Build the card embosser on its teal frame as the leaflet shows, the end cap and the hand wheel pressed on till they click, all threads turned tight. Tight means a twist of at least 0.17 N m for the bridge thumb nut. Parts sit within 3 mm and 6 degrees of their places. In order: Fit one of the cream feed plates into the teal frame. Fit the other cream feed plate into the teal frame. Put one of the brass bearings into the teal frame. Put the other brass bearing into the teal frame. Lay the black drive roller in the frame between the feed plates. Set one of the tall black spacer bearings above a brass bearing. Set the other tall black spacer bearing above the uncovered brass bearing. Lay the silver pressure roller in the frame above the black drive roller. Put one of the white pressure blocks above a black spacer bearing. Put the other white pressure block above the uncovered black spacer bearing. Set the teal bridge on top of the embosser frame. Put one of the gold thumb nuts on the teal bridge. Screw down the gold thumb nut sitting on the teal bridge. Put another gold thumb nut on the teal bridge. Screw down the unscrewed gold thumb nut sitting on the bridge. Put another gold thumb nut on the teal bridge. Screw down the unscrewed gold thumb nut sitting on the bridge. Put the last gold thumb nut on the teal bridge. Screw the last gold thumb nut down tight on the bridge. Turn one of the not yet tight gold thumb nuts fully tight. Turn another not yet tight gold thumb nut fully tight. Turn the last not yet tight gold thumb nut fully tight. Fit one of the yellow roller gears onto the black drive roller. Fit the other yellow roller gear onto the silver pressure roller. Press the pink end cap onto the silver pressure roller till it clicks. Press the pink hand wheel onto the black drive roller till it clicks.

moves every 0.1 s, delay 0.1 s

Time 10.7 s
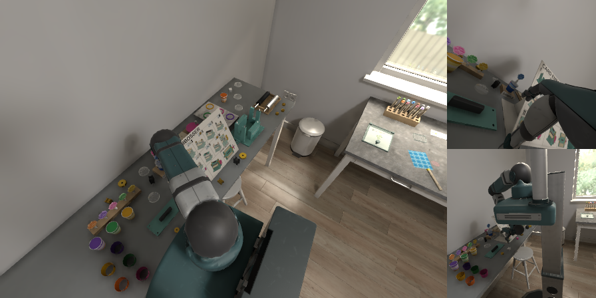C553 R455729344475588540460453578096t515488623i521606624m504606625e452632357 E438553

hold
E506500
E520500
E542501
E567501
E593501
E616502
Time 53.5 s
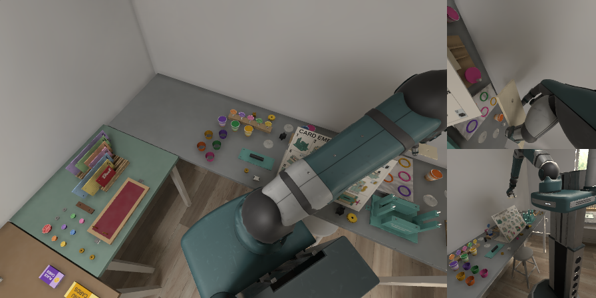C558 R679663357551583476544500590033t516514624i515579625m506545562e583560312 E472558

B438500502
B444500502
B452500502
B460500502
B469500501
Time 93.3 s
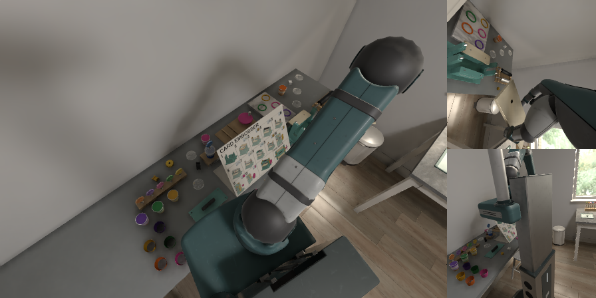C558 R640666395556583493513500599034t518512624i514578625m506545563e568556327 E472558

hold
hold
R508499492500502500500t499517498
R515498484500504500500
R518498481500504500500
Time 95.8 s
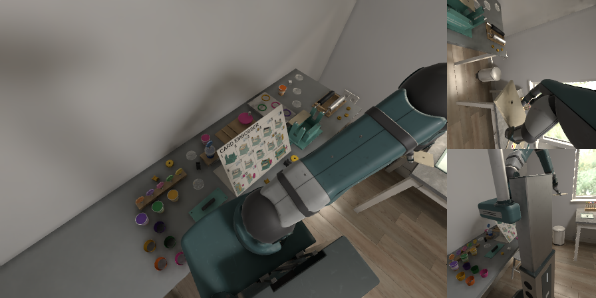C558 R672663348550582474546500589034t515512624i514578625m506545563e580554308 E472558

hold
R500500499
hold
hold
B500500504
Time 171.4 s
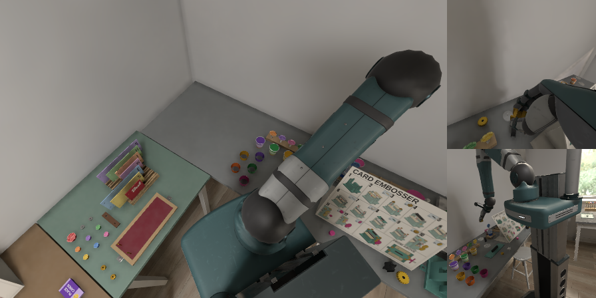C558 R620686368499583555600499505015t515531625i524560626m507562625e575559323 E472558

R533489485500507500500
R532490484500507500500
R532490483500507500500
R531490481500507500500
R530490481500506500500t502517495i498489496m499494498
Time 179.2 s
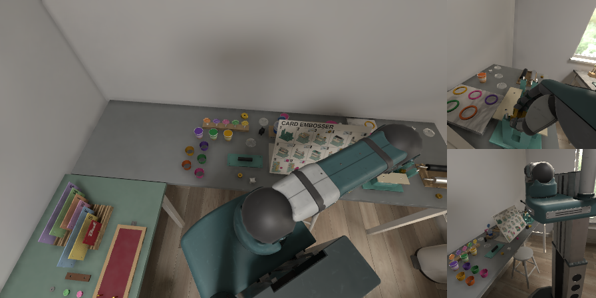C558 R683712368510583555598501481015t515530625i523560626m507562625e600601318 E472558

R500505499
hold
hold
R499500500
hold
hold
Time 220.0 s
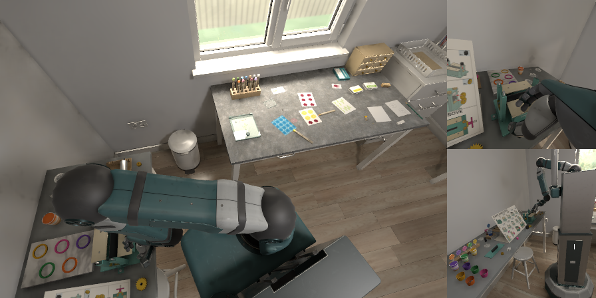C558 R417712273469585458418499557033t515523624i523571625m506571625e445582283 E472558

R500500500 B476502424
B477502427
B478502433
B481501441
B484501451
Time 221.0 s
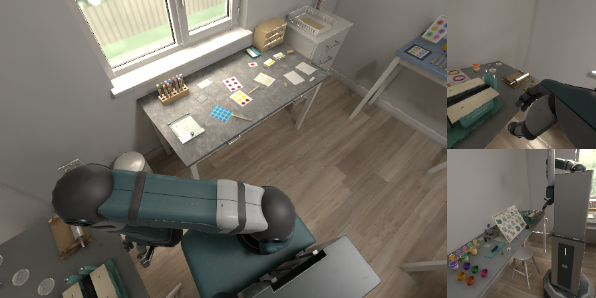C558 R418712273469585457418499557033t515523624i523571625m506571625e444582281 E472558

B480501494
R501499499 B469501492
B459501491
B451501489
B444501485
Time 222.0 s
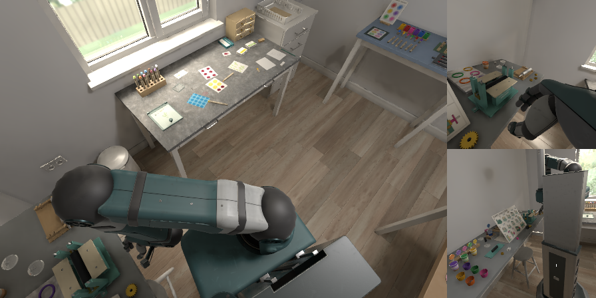C558 R417712273469585457418499557033t515523624i523571625m506571625e445582279 E472558

B434501479
B437501480
B443501482
B449501484
B458501487
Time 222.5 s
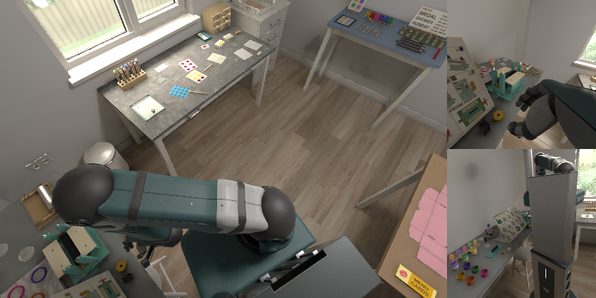C558 R417711273469585458418498557033t515523624i523571625m506571625e445582280 E472558

B467501491
B478500494
B488500497
hold
hold
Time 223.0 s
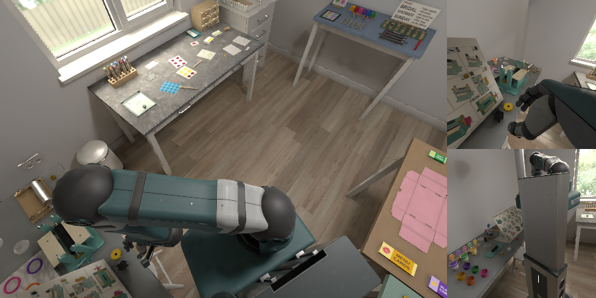C558 R417711273469585458418498557033t515523624i523571625m506571625e443582282 E472558

R500500500
hold
hold
R500500500
hold
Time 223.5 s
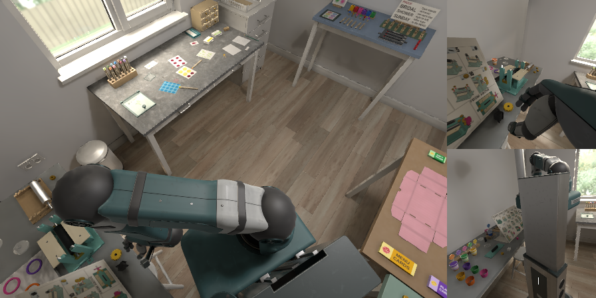C558 R418712273469585457418499557033t515523624i523571625m506571625e444582281 E472558

hold
hold
R492500499
R482500497500499500500
R470500495
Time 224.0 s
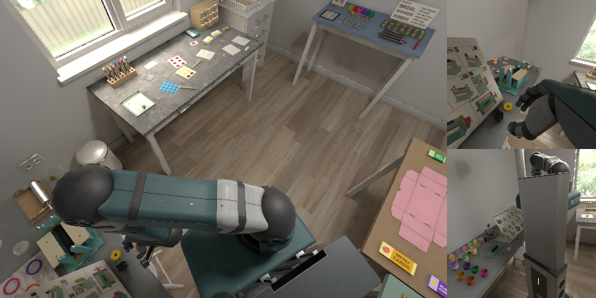C558 R416712272469585457418499557033t515523624i523571625m506571625e444582281 E472558

R463499494500499500500
R462499494500498500500
R466499495
R476500496
R485500498
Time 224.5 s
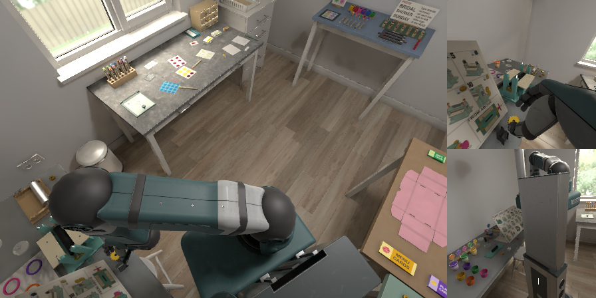C558 R399712269470585457417499555033t515523624i523571625m506571625e444581279 E472558

hold
R498499500
hold
hold
hold
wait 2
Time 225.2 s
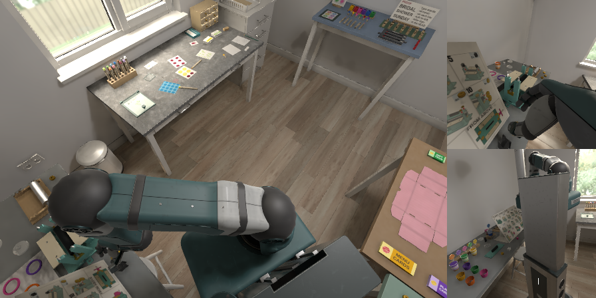C558 R395711269470585456416499555033t515523624i523571625m506571625e444581279 E472558

R502514498496503504500
R502529494491506508500
R502543491487508511500
R502548490484509512500
R504541492486507510500
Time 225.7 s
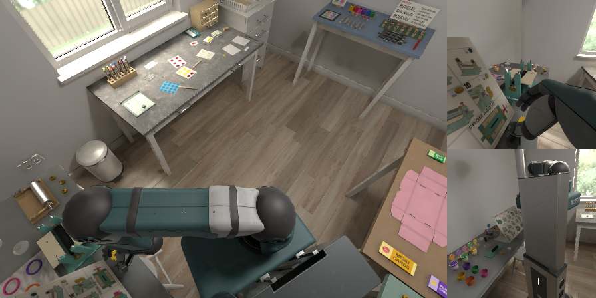C558 R395724266457574448422498562033t515523624i523571625m506571625e440596277 E472558

R504528495490505508500
R502514498494503504500
hold
R500500501500500500500
hold
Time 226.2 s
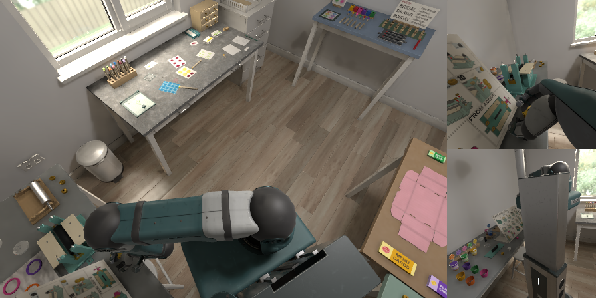C558 R395734263447562443426499567033t515523624i523571625m506571625e439616275 E472558

hold
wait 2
R500507500
R500514500
R500517500
R500517500
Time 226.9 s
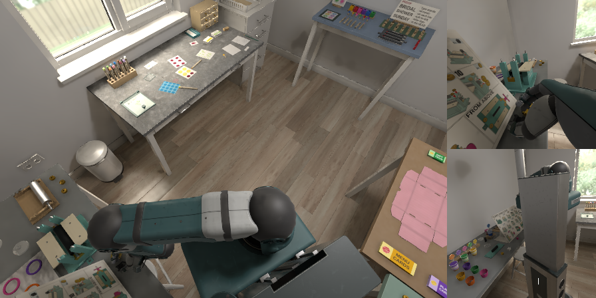C558 R395738263447562443426499567033t515523624i523571625m506571625e439619275 E472558

R501516500
R501512501
R500507501
hold
hold
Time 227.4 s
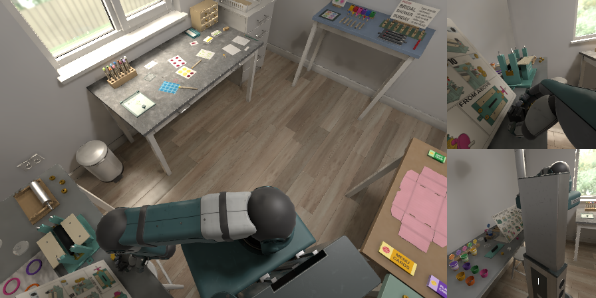C558 R395744263447562443426499567033t515523624i523571625m506571625e440626275 E472558

hold
Rt500504500i500495500m500496500
hold
Rt500504500m500496500
Rt500501500m500499500
Rt501511498i500494499m500495499
Rt500504499i500497499m500498499
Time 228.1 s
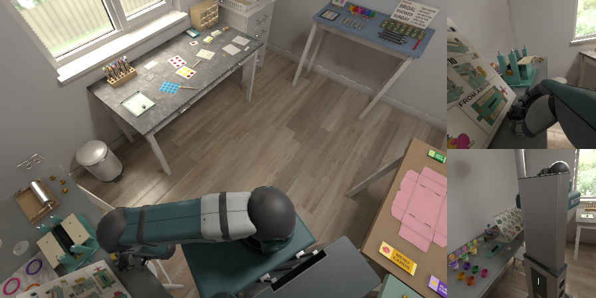C558 R395744263447562443426499567024t516527624i523566625m506567625e440626275 E472558

Rt501514496i499493498m500493498
Rt501509497m500495498
Rt501509498
Rt501507498m499496499
Rt501506499i500495499m499497500
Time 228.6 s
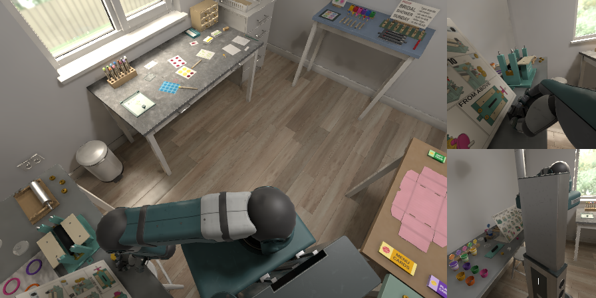C558 R395744263447562443426499567016t516532623i523563625m507563624e440626275 E472558

Rt501505499i500497499m500498500
Rt500503500i500498500m500499500
R500499500502499499500t500501500i500499500m500501500
R499499499505497496500t500499500
R498498499510494492500i500499500
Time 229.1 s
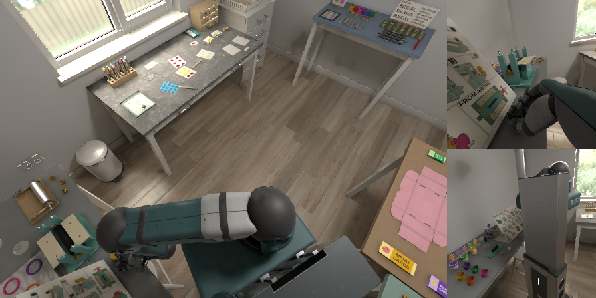C558 R395744263448563443426499567018t516530624i524564625m506564625e440626275 E472558

R498497499515490489500i500498500m500499500
R498497498518487487500t500501500
R497497498518485488500i500499500
R498498498515487491500
R499499499510491494500t501500500
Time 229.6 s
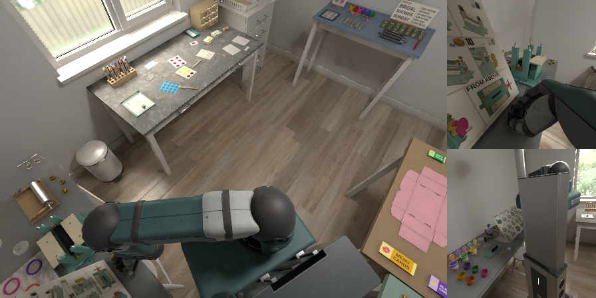C558 R395744263471585455414498551019t515529624i524563626m506564625e439614275 E472558

R499499499505495497500
R500499500501499499500
R501500500496503502500t500501500
R501501501492507504500
R501501501492507504500
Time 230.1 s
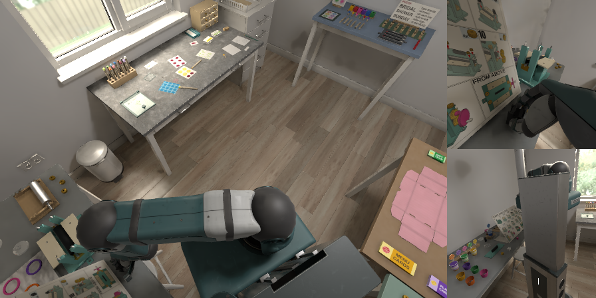C558 R395744263478589460411498545019t516528624i524563626m506564625e439611275 E472558

hold
R501500501499501501500
hold
R500500500
Rt500505499i499498499m500498500
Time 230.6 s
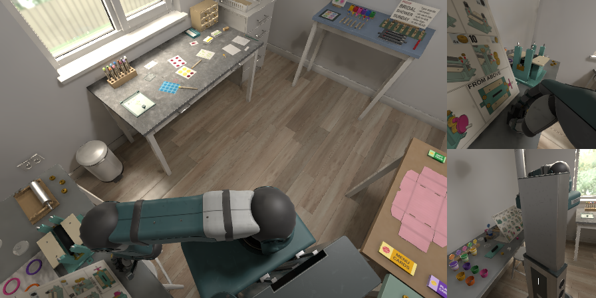C558 R395744263472585455414498551019t516529624i524563626m506564625e439613275 E472558

Rt500510498i499495499m500496499
Rt501515496i499493498m500494498
Ri499492498
Rt501515495i499491497m500493497
hold
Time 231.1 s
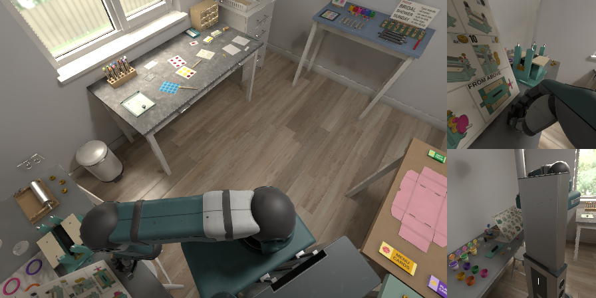C558 R395744263472585455414498551016t516531624i524562625m506563625e439613275 E472558

Rt501514496
hold
hold
R500490500
R500480500
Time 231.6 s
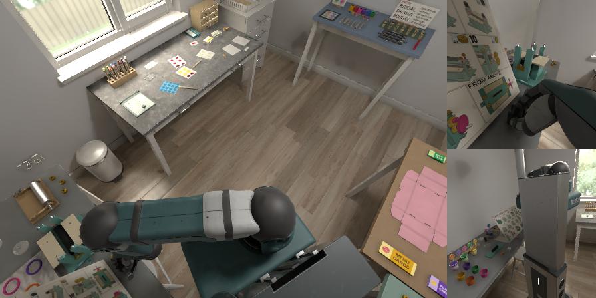C558 R395744263472585455414498551016t516531624i524561625m507562625e439612275 E472558

R500475500
R501474500
R500474500
R500475500
R500475501
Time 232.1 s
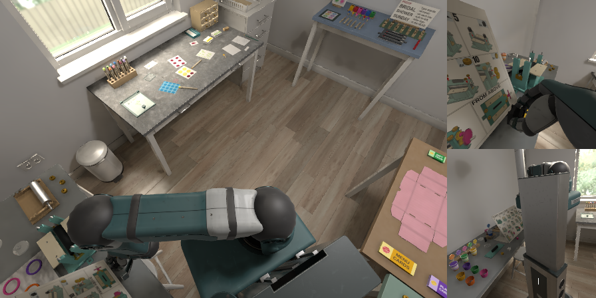C558 R395732263472585455414498551016t516531624i524561625m507562625e439601275 E472558

R500475502500501500500t502515496
R498475504
R497476507500502500500
R496478511500503500500
R495480514500503500500
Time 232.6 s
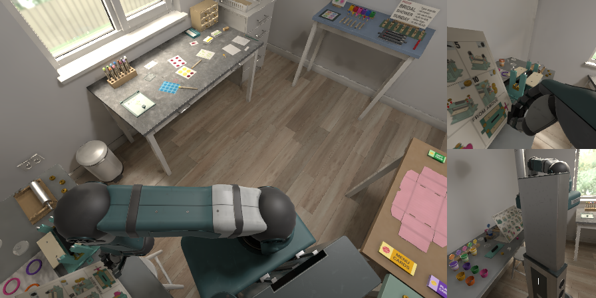C558 R394718265471585456415498552016t516531624i524562625m507562625e442588276 E472558

R494484517500504500500
R494487520500504500500
R493491522500505500500
R493494524500505500500
R494496525500505500500
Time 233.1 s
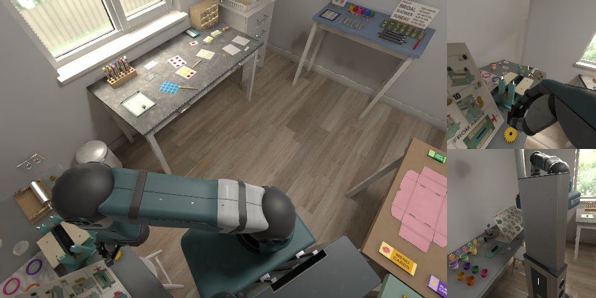C558 R391710275468585458419498558016t516531624i524562625m507562625e444581282 E472558

R495497525500505500500
R495497525500505500500
R495497526500505500500
R495497526501505500500
R496497526501505500500t503515495m499494498
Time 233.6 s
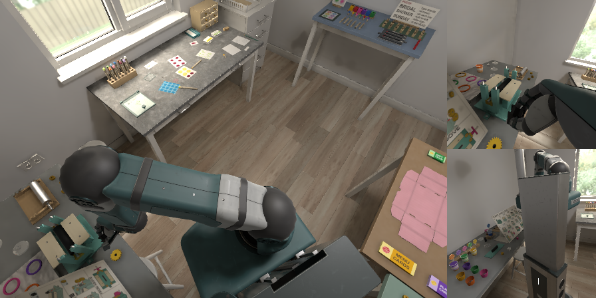C558 R388709287464585461425498566016t516531624i524562625m507562625e445580290 E472558

R497497526500505500500
R498497526500505500500
R498497526500505500500
R499497526500505500500
R499497526500505500500
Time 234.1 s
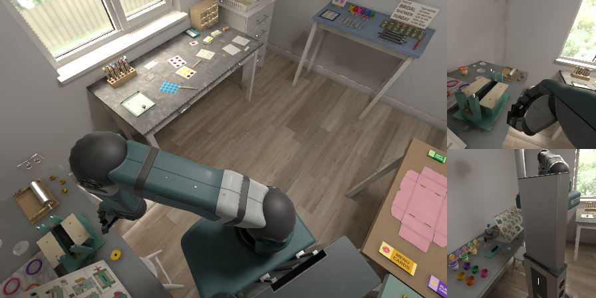C558 R386707301461585465431498572015t517531624i524562625m506562625e447579297 E472558

R499497526500505500500
R500498526500505500500
R501498526501505500500
R501498526501505500500
R501497526500505500500
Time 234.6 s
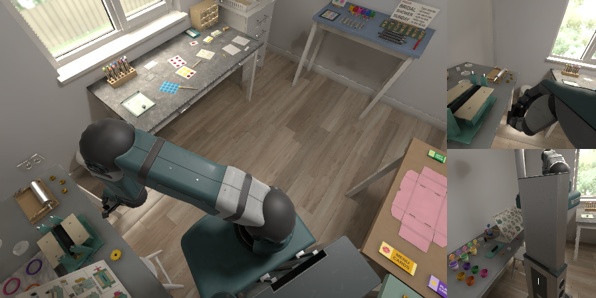C558 R385706314458585468438498578015t517531624i524562625m506562625e449578304 E472558

R502497526500505500500
R503497526500505500500
R504497526500505500500
R503497526500505500500
R504498526501505500500
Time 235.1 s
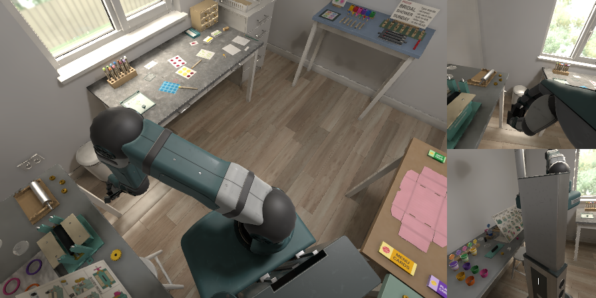C558 R386705328455585472445498584015t517531624i524562625m506562625e451578310 E472558

R505498525501505500500
R505498525500505500500
R505497525500505500500
R506497526500505500500
R506497526501505500500
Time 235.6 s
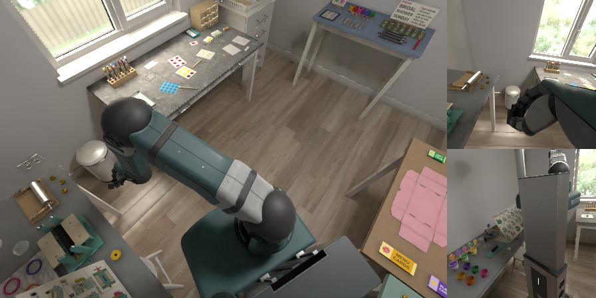C558 R388704341453585476453498588015t517531624i524562625m506562625e454578316 E472558

R507497525501505500500t501515495
R507498525500505500500
R507498525500505500500
R508497525500505500500
R509497524500504499500
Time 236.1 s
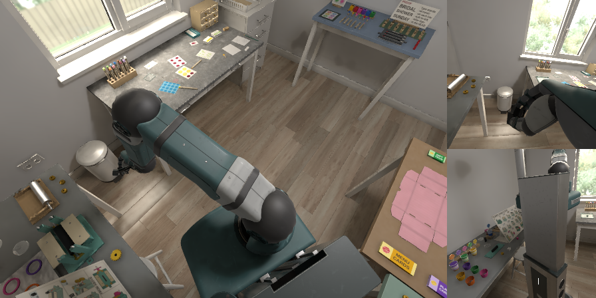C558 R391702355451585481461498592015t516531624i524562625m506562625e458578323 E472558

R509497524501504499500
R509498524501505500500
R510498524500505500500
R511498524500505500500
R511497524500505500500
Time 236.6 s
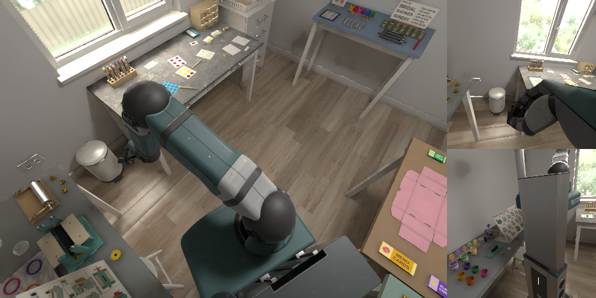C558 R395701367450585485468498595015t516531624i524562625m506562625e461578328 E472558

R511497524500505500500
R511497524501504500500
R512498523501504500500
R512498523500505500500
R513498523500505500500
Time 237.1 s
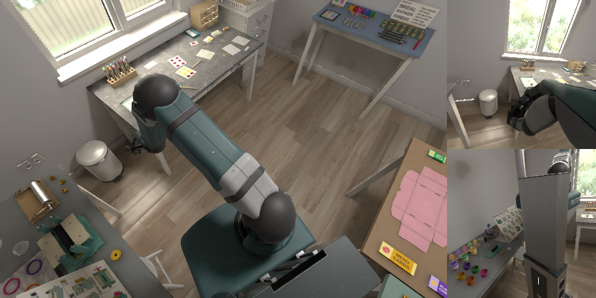C558 R401700379449585489476498597015t516531624i524562625m506562625e466578333 E472558

R513498522500505500500
R513497522500505500500
R513497521500504500500
R513498519501504499500
R511499515501503500500
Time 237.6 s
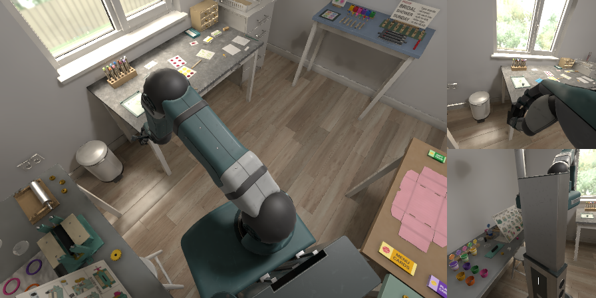C558 R407699391448585493484498599015t516531624i524562625m506562625e470578337 E472558

R507499510500502500500
hold
hold
hold
B500500503
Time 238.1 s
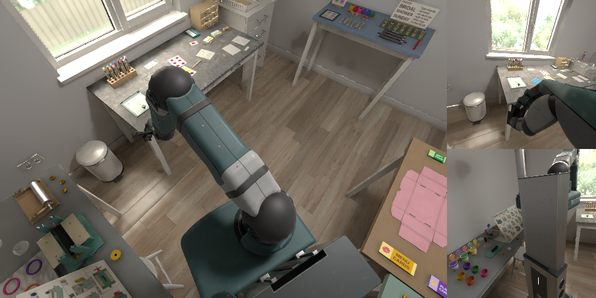C558 R410698395448585495487498599015t516531624i524562625m506562625e472578339 E472558

B501500512
B503500525
R499500499 B504500539
R498500499 B505500550
B506500560
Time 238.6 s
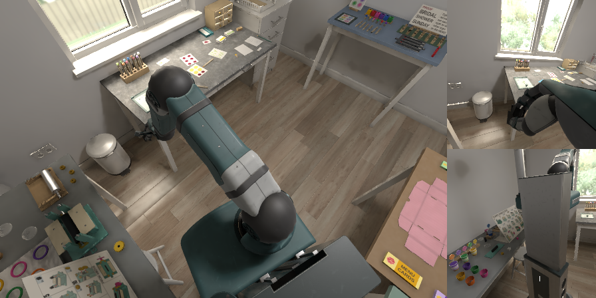C558 R410698395448585495487498599015t516531624i524562625m506562625e473578339 E472558

R500499499 B507500568
B508500574
R499500499 B508501577
B508501578
B508501577
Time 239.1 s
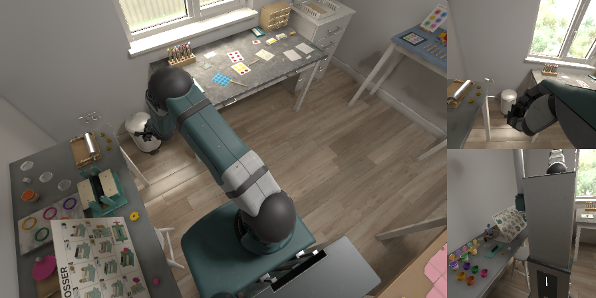C558 R410698394448585495487498599015t516531624i524562625m506562625e474578340 E472558

B508500572
B507500566
R501500501 B506500558
B505500548
B504500536
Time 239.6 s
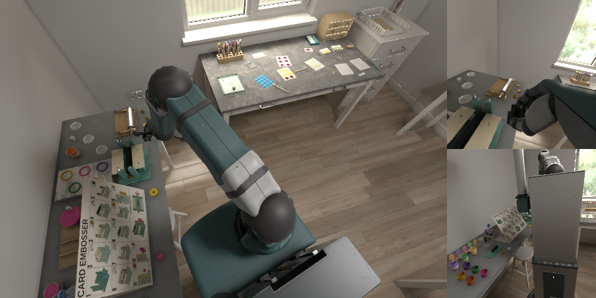C558 R410698395448585495487498599015t516531624i524562625m506562625e472578339 E472558

B503500524
R501500501 B501500511
hold
R501499500
hold
